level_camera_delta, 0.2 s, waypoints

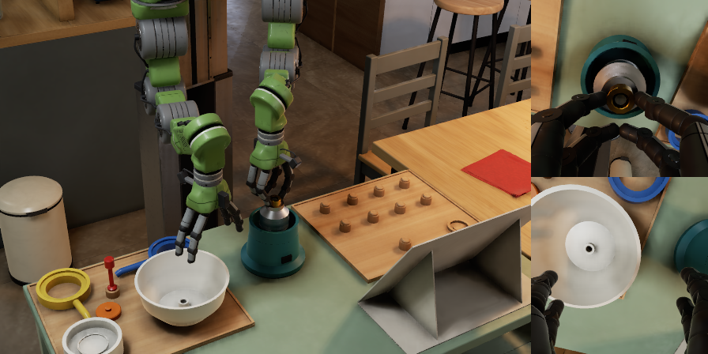R -102 961 1291, 0 100 0, 66 0 75, 126, tips 18 -74 147, 18 74 147, -18 74 147, -18 -74 147. L 27 962 1468, 0 100 0, -72 0 -69, 25, tips 19 21 146, 18 -20 146, -18 -7 142, -18 7 142. Base. Camera 1144, 1 53 85, 100 -2 0

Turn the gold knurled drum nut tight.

R501499500500501500500r500500500 L500501500500494500525t499512500i500485501m500480504r500520504 B500501500
